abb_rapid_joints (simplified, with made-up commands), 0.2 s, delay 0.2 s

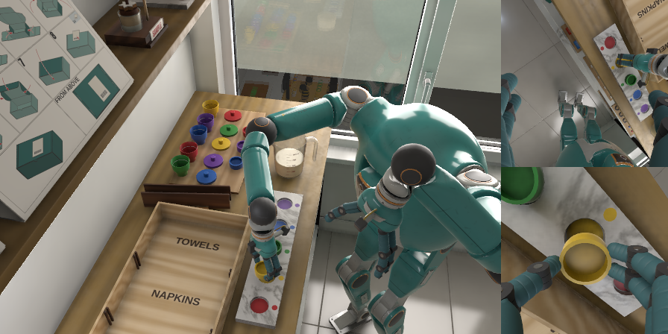R joints 105 33 -77 76 93 -87 -29, 537 -11 67, 0 0 -100, -6 100 0, 44, tips 0 -31 145, 12 30 146, -12 30 146. L joints 117 74 -46 87 -71 114 -28, 470 247 412, 21 -20 -96, 16 -96 23, 126, tips 0 75 145, 12 -74 147, -12 -74 147. Torso joints 445. Base. Camera 940 663 1170, -36 -65 -67, -86 51 -3
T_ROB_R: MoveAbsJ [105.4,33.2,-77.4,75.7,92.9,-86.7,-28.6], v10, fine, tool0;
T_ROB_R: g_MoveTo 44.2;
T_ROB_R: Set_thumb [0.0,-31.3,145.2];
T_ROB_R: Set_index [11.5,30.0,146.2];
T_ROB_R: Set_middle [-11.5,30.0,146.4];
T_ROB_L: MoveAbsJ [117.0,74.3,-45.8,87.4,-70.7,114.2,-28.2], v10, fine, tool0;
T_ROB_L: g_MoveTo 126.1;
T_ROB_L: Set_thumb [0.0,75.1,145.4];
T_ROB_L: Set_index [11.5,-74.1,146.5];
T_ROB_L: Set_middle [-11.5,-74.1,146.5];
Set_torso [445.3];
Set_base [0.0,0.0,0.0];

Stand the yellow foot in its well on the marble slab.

T_ROB_R: MoveAbsJ [103.8,33.2,-78.1,78.0,91.4,-85.6,-26.7], v80, fine, tool0;
T_ROB_R: g_MoveTo 29.7;
T_ROB_R: Set_thumb [0.0,-20.4,142.7];
T_ROB_R: Set_index [11.5,22.3,144.5];
T_ROB_R: Set_middle [-11.5,21.2,144.5];
Set_base [0.1,0.2,0.0];
